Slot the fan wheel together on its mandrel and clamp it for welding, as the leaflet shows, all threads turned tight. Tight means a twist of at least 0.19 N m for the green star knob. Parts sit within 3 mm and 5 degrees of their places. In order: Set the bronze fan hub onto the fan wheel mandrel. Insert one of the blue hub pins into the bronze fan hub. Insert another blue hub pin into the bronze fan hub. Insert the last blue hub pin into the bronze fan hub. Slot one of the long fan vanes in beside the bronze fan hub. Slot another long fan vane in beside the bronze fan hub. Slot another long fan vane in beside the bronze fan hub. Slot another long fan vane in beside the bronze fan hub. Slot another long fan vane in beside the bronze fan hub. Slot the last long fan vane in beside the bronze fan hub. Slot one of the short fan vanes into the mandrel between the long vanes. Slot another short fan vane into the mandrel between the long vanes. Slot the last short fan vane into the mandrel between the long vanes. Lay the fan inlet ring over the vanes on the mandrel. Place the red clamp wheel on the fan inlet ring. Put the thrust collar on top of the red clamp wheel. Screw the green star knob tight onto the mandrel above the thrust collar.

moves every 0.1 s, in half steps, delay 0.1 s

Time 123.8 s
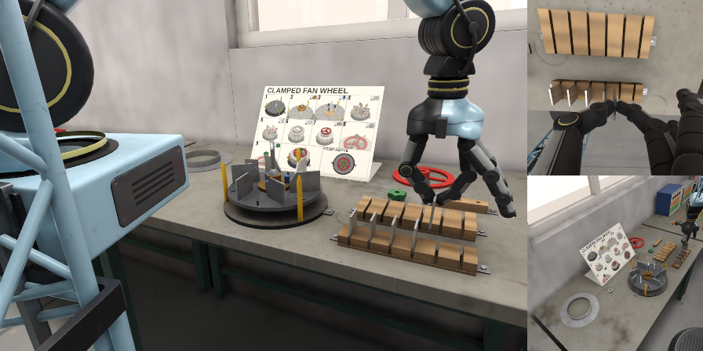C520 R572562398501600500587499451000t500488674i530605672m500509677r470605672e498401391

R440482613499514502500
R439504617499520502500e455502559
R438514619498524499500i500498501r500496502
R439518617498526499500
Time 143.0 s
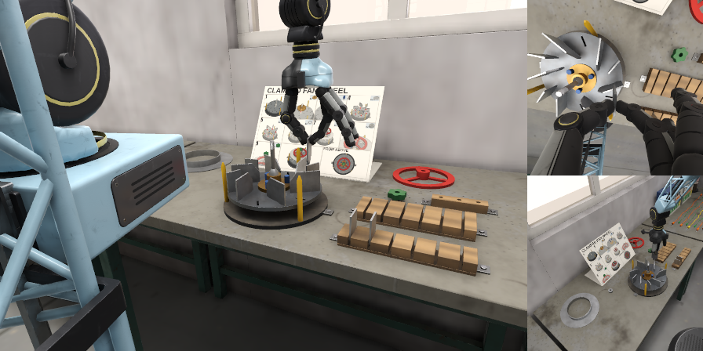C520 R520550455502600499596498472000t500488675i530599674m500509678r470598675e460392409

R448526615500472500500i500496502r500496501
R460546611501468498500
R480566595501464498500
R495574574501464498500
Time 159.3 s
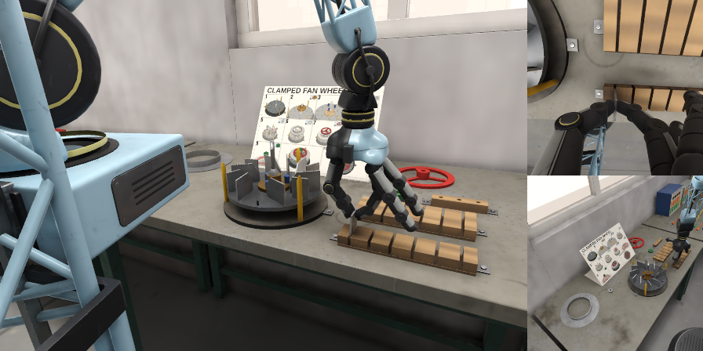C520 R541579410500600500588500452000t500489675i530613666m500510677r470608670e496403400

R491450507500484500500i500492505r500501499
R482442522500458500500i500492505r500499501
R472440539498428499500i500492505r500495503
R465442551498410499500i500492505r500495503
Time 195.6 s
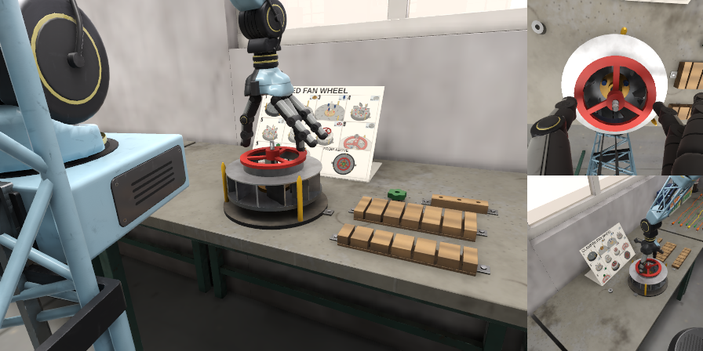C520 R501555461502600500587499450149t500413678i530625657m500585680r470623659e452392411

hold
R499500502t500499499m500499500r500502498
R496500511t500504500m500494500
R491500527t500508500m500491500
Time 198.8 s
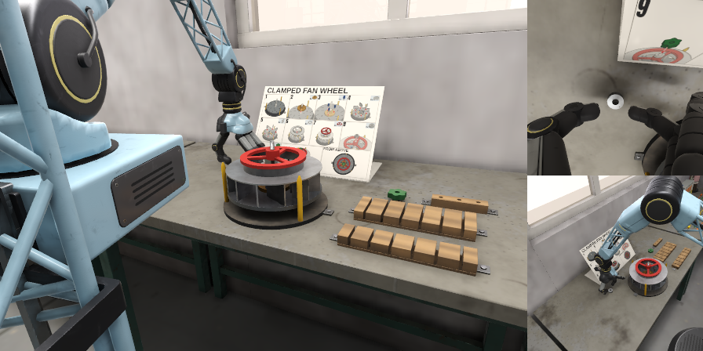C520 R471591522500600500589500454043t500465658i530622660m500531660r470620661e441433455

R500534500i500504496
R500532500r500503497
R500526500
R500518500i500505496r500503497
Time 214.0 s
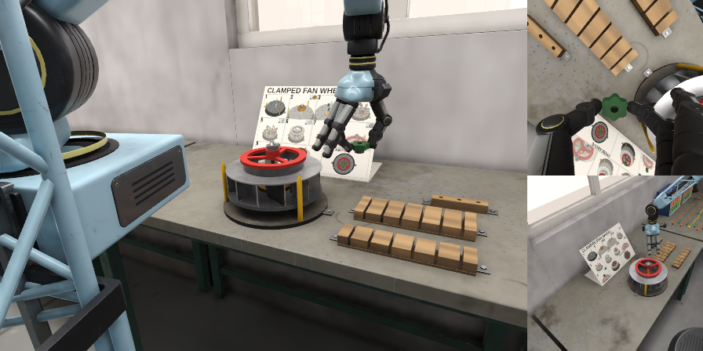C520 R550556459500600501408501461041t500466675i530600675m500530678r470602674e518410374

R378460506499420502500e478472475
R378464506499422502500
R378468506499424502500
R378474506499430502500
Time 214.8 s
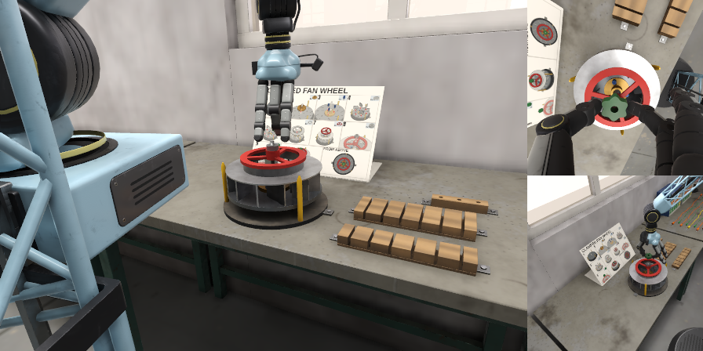C520 R504545461500600500480500402041t500466675i530600675m500530678r470602674e509402372

R487510499501494503500
hold
hold
R502500501
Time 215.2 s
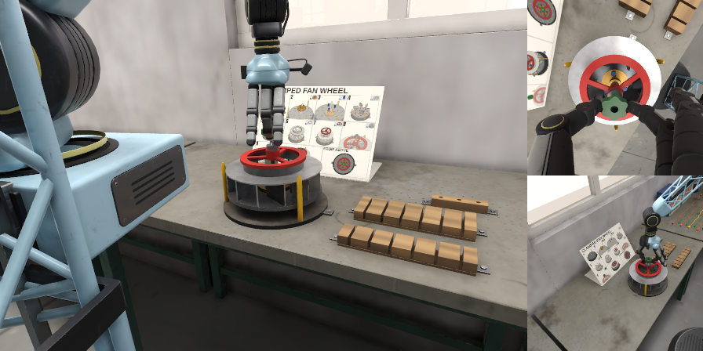C520 R501547461499600500484500401041t500466675i530599675m500530678r470602674e510403372

hold
hold
R503502499
R504506498499502497500
R504508498
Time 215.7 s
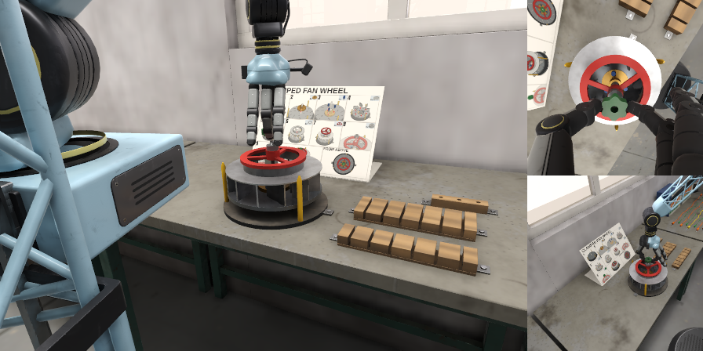C520 R501547461499600500484500401041t500466675i530599675m500530678r470602674e510403373

R500508500
R500508500
R500508500
R500506500
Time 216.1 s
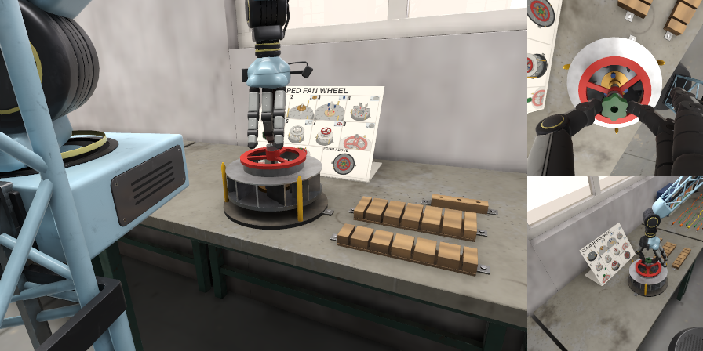C520 R502549460500600499483499401041t500466675i530599675m500530678r470602674e510403374

R502504501500506500500
R500504500500540500500
R500502500500578500500
R500502500500600500500
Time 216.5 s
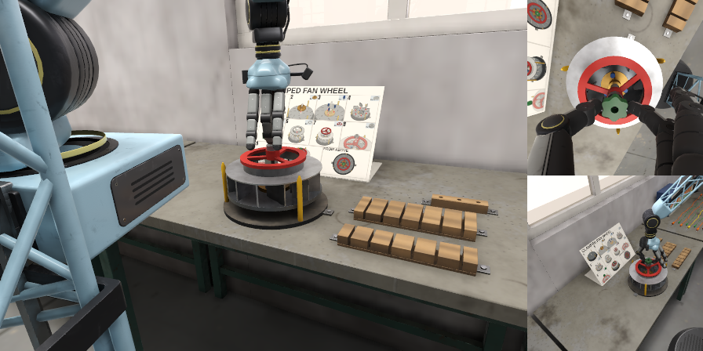C520 R501549460500600499466499406041t500466675i530599675m500530677r470602674e506401376

R501502498500606500500
R500502500500608500500
R500502500500610500500
R500502500500610500500
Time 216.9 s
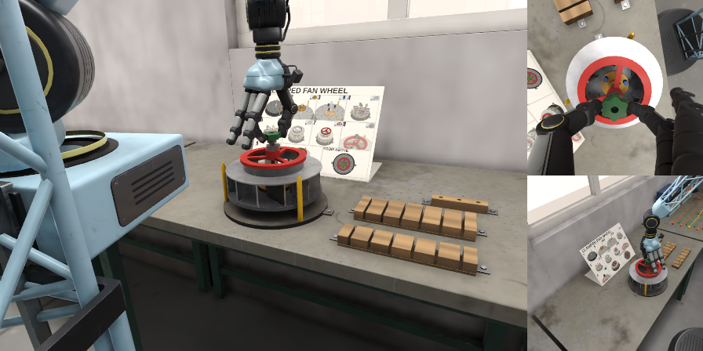C520 R501549460499600500412499453041t500466675i530599675m500530678r470602674e496396382

R500502500500608500500
R500502500500608500500e461486523
R501502503500608500500
R502502501500608500500
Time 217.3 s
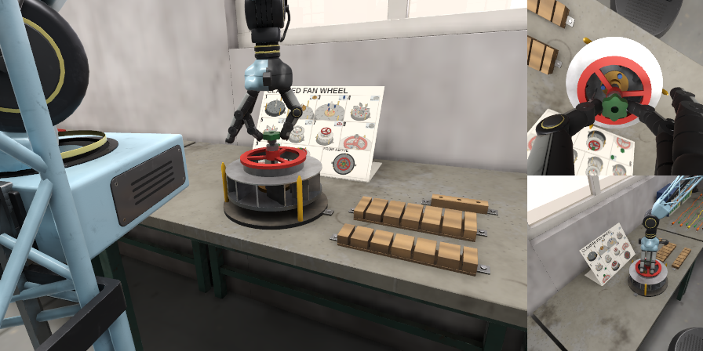C520 R501549460499600500404499528041t500466675i530599675m500530678r470602674e487392386

R502502501500606500500
R501502503500604500500
R502502501500604500500
R502500501500604500500
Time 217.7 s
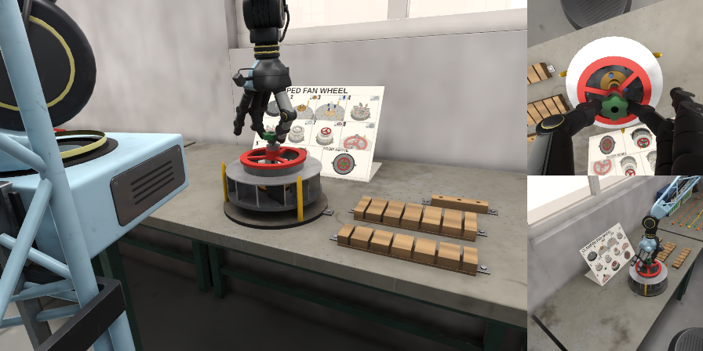C520 R501550461499600500448499585041t500466675i530599675m500530678r470602674e479390391

R501500503500604500500
R503502502500604500500
R503502502500602500500
R503500502500602500500
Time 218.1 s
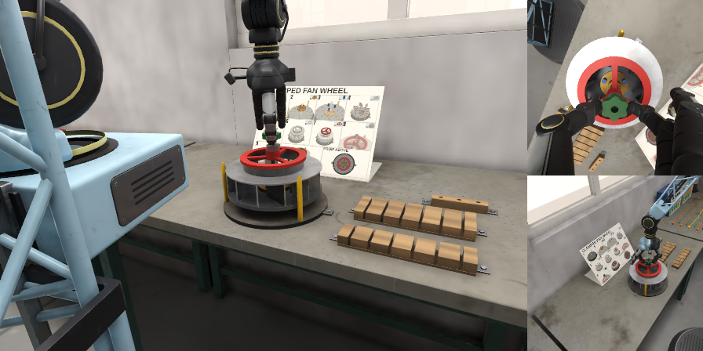C520 R501550461500600500519500598041t500466675i530599675m500530678r470602674e472389395

R503500502500602500500
R503502502500602500500
R503500502500602500500
R504500500500602500500e475500515
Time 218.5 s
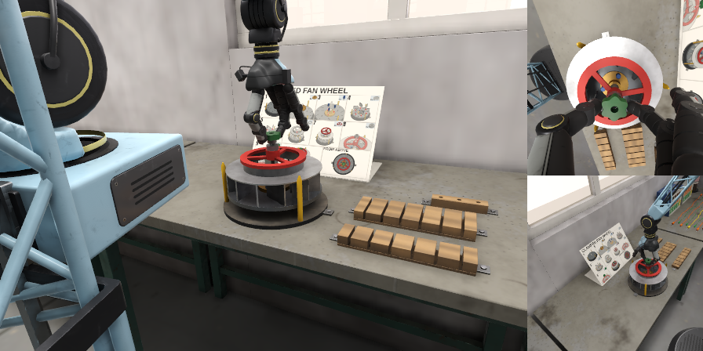C520 R501550461500600500579500561041t500466675i530599675m500530678r470602674e465389400

R503502499500602500500
R503502499500602500500
R503500499500602500500
R503500499500602500500
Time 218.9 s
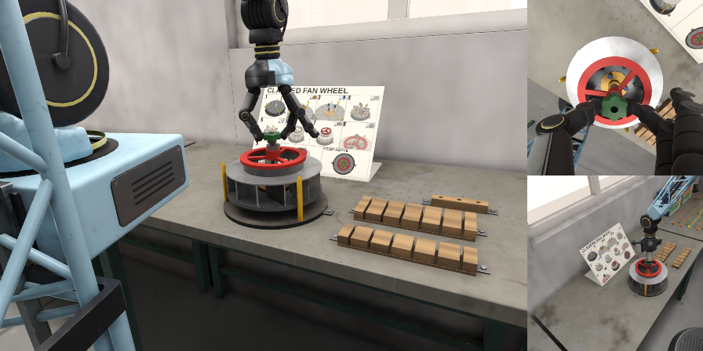C520 R501550461500600500600500493041t500466675i530599675m500530678r470602674e459389403

R503502499501604498500
R503502499500606500500
R503500499500608500500
R503502499500606500500
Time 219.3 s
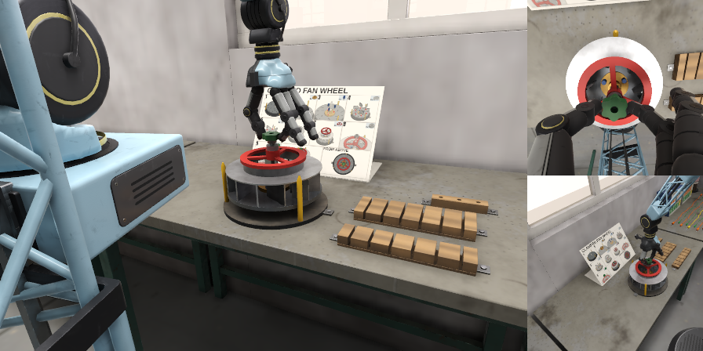C520 R501550461500600500568500427041t500466675i530599675m500530678r470602674e453390408

R501502498500606500500
R501500498500606500500
R500500500500594500500
R500502500500556500500
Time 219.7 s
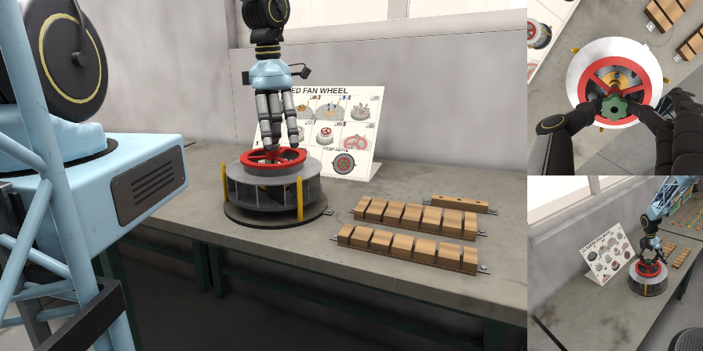C520 R501550460500600499500499400041t500466675i530599675m500530678r470602674e445392412

R502500501500520500500
R502500501
hold
Rt500509498m500485496r500504498
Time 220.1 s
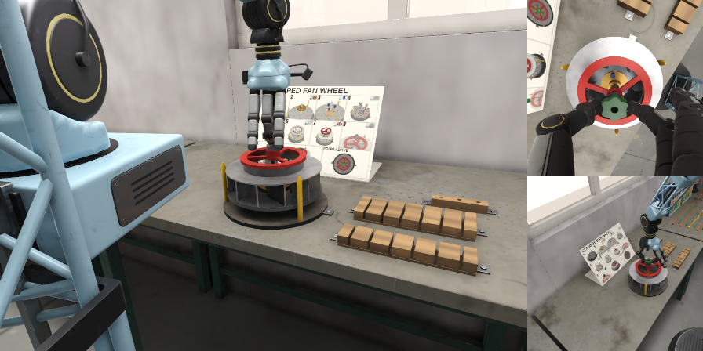C520 R501550460500600499483499401041t500466675i530599675m500530678r470602674e444392413

Rt500502499m500496499r500501499
Rt500499500m500501500r500501500
Rr500499501
Rt500499500
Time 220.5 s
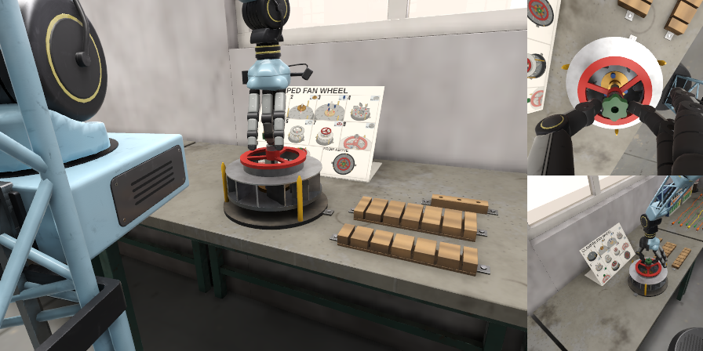C520 R501550461500600499483499401044t500465675i530599675m500532678r470603673e444392413

Rt500499500m500500499
Rt500496500i500505497m500504500r500503498
Rt500493500i500513492m500507500r500513492
Rt500494500i500515491m500507500r500511493
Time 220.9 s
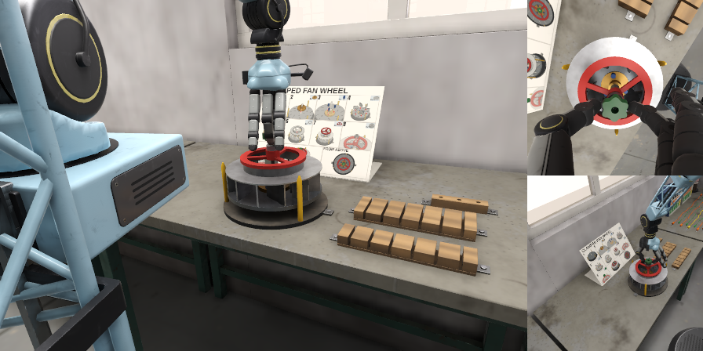C520 R502550461500600499484499401050t500462675i530604673m500535678r470603673e444392413

Rt500497500i500514490m500504500r500516489
R500500500500488500500i500512491m500501500r500509493
R500500500500450500500i500510492e523494486
R500500500500414500500i500508493r500505496
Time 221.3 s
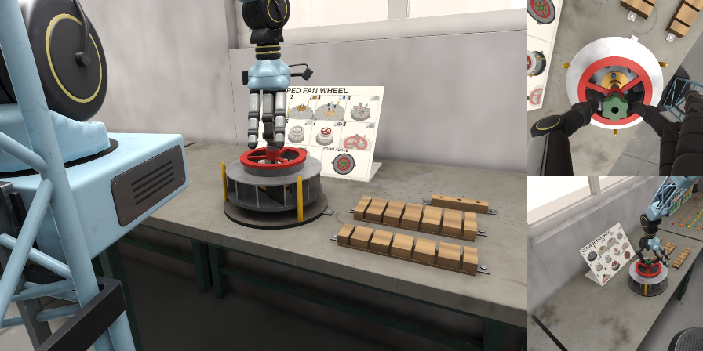C520 R501550461500600499497499400057t500459675i530620661m500539678r470614666e446392412

R502500501501396498500r500506495
R499500502501394498500
R497500501500394500500i500504496r500505496
R500498500500396500500r500505496
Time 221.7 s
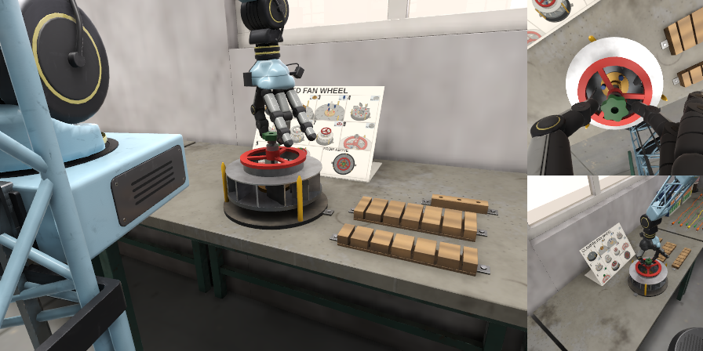C520 R501550461501600500566499425057t500459675i530620661m500539678r470616664e453390407

R500500500500398500500i500505496r500505496
R500500500500400500500r500505496
R498500499500400500500i500504496r500505496
R500500500500398500500i500501499
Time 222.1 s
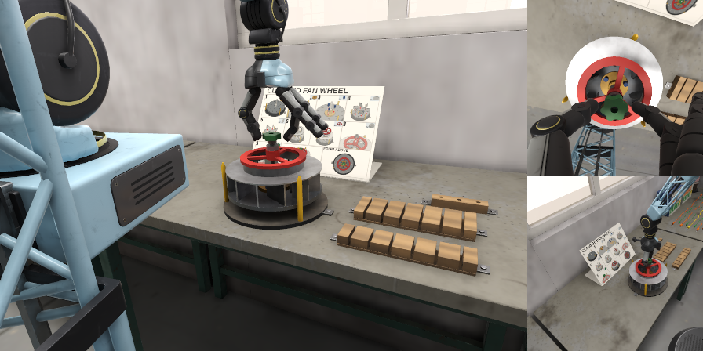C520 R501550461501600500599499488057t500459675i530624657m500539678r470622660e459389403

R498500499500398500500
R498498499500398500500
R501498498500400500500e537500478
R501500498500400500500
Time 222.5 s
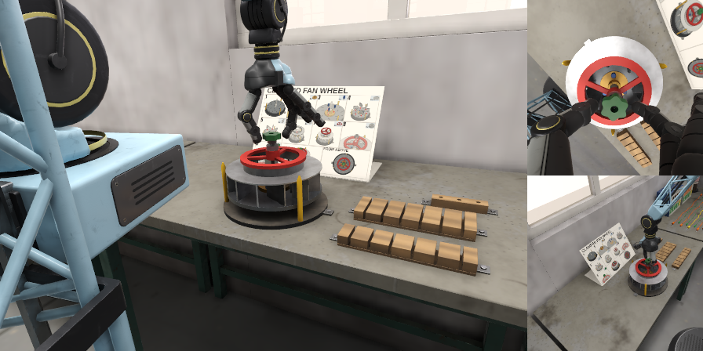C520 R501550461500600500582499557057t500459675i530625657m500539678r470625657e466389399

R501500498498400499500
R500500500498398499500
R500500500500398500500
R500500500500398500500
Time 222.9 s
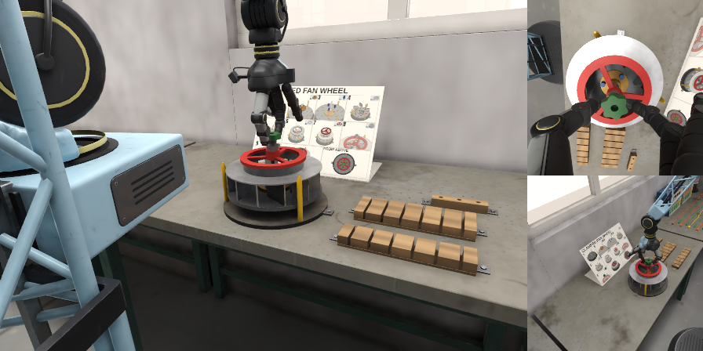C520 R501550461500600500523500597057t500459675i530625657m500539678r470625657e472389395

R501500498500398500500
R498500499500396500500
R500502500500394500500
R502500501498394499500e544512477
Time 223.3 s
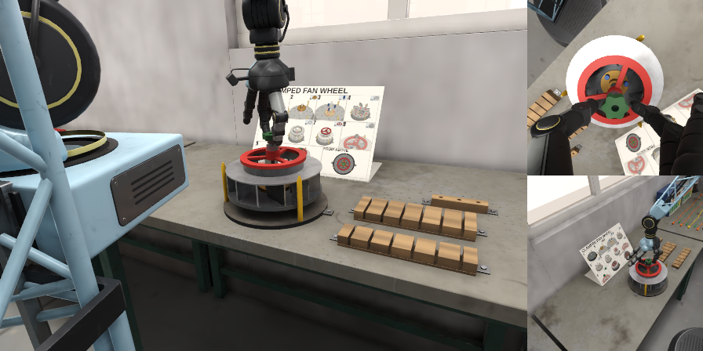C520 R501550461500600500451500587057t500459675i530625657m500539678r470625657e479390391

R502500501498394499500
R500500500500394500500
R500500500500394500500
R500500500500396500500
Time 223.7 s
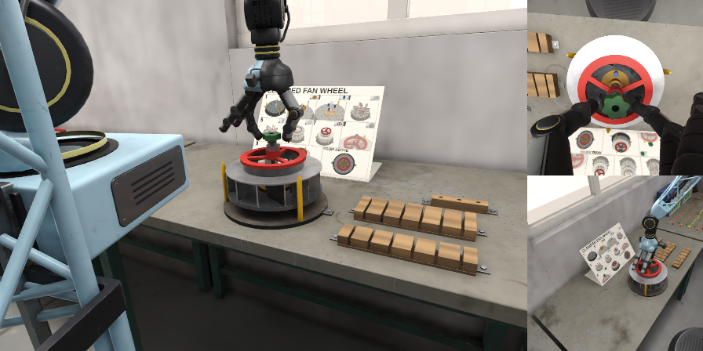C520 R501550461500600500404500529057t500459675i530625657m500539678r470625657e488393386

R500500500500396500500
R500502500500394500500
R500500500500394500500
R498500499500394500500
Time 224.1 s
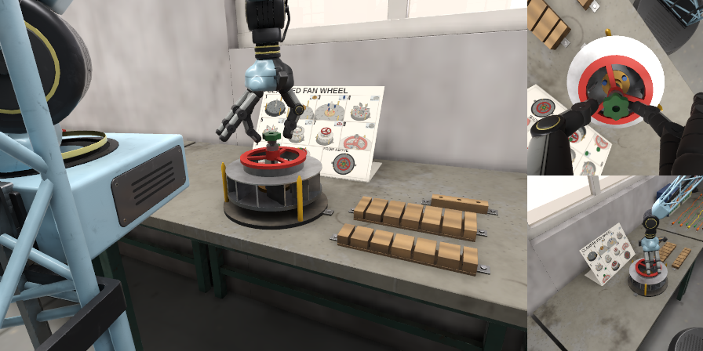C520 R501550461500600500410500456057t500459675i530625657m500539678r470625657e497396381

R500500500500394500500
R500502500500396500500
R500500500500398500500
R500500500500420500500
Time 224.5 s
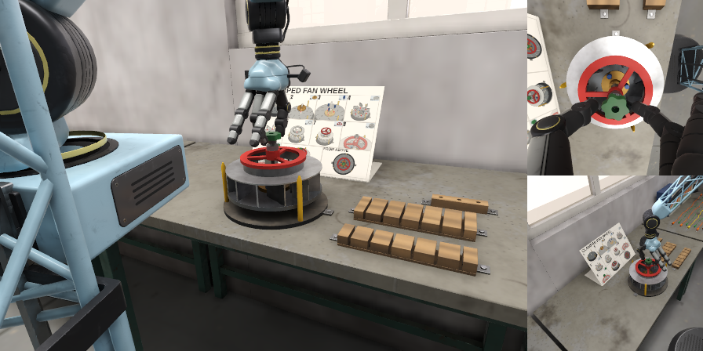C520 R501550461500600500465500407057t500459675i530625657m500539678r470625657e507402376

R500500500500458500500
hold
hold
hold
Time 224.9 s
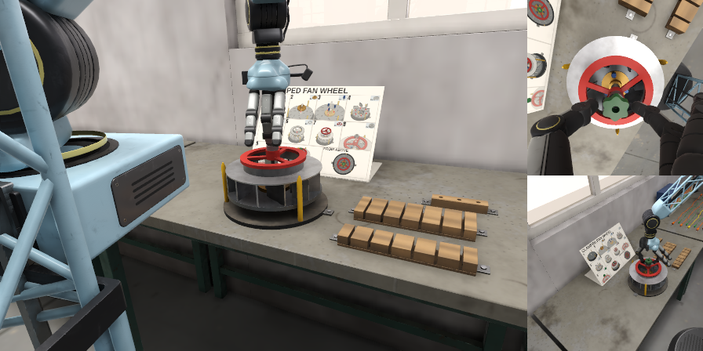C520 R501550461500600500483500402057t500459675i530625657m500539678r470625657e510404375

Rt500503500m500497500
Rt500504500m500496500
Rm500496500
Rt500504500m500496500
Rt500504500m500496500
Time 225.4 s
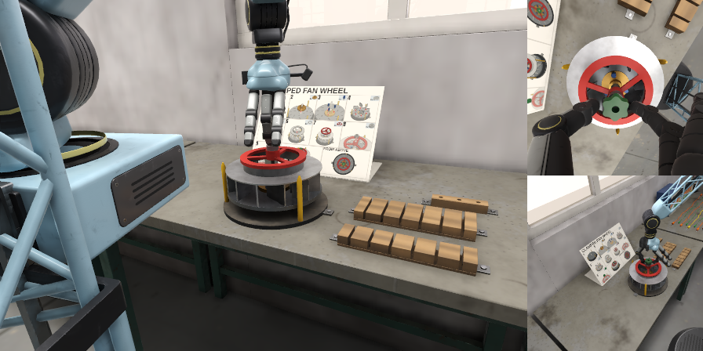C520 R501550461500600500482500402049t500462675i530625657m500535678r470625657e510404375

Rt500504500m500496500
Rt500504500m500501500
Rt500504500m500501500
Rt500502500m500495499r500499501
Rt500507499i500496504m500486497r500495504
Rt500512497i500493506m500478494r500493506
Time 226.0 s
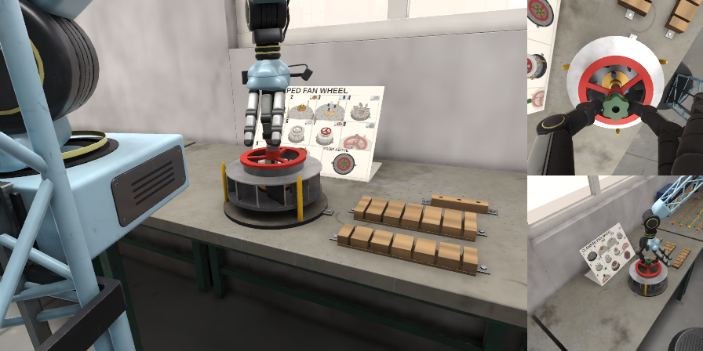C520 R501550461500600500482500402043t500466676i530624658m500533678r470624658e510404375

Rt500513496i500493506m500478493r500493506
R500500500500522500500t500515496i500492506m500478494r500492506
R500500500500560500500i500492506r500492506
R498500499500592500500i500492506r500492506
